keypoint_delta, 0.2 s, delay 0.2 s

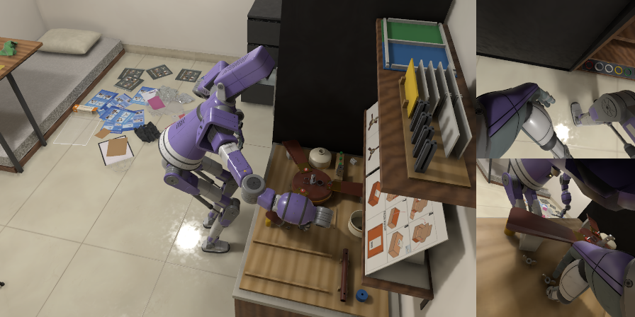R 268 1366 949, 0 100 0, -23 0 97, 10, tips 15 29 124, 15 64 125, 6 44 75, -10 40 67. L -58 1661 1751, -59 61 -54, -65 -75 -13, 96, tips 15 12 123, 21 -106 124, 4 -106 125, -13 -107 122. Base. Camera 2181, -1 71 71, 100 1 0

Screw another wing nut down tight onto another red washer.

R500500500498500509502500491t500507500i500494500m500500500r500500500 L500500500
